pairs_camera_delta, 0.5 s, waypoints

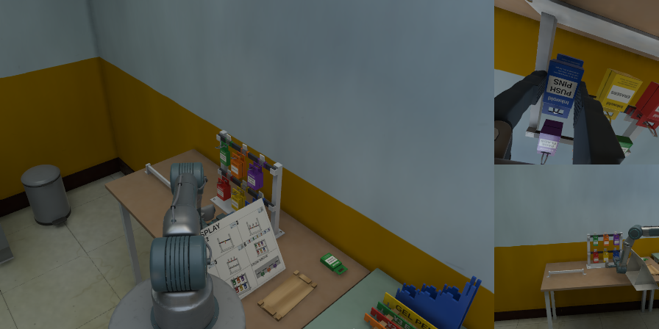R -12 203 1754, 77 -36 54, -64 -43 64, 49. Base. Camera 1240, 1 -84 -55

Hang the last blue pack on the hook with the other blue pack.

position x=+15 y=-3 z=+14 rotation rx=+0.0 ry=-0.2 rz=-0.1 grip=-4 | base forward=+0 left=+0 turn_left=+0.0
